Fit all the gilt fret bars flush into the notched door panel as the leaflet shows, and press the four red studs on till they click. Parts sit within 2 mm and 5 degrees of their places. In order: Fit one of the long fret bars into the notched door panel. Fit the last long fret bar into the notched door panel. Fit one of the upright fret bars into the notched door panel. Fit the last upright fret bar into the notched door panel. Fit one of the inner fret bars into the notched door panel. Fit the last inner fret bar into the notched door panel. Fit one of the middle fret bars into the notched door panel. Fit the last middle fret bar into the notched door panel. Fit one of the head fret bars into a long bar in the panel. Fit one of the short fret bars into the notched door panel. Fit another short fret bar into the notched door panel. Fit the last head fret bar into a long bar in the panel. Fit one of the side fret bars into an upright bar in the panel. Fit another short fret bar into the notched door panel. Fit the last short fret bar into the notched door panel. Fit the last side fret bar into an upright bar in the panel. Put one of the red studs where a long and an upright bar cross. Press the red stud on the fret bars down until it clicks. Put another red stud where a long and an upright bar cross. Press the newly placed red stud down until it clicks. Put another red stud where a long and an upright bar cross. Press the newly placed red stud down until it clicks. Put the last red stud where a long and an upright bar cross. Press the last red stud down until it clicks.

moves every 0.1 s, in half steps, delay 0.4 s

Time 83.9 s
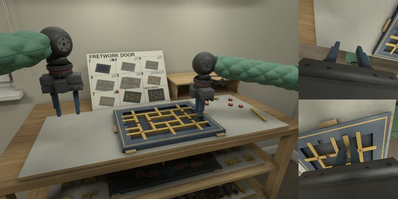C523 R550591422500600500528500404011e674553408 L434565380500600500596500528045e371523272

hold
hold
R504498499
hold
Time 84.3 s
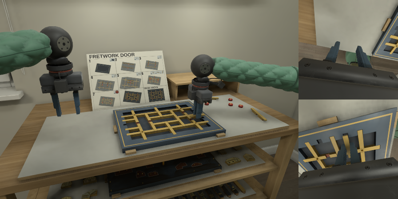C523 R550591423500600500528500404011e674553409 L434565380500600500596500528045e371523272

hold
hold
R502500499
R502502499
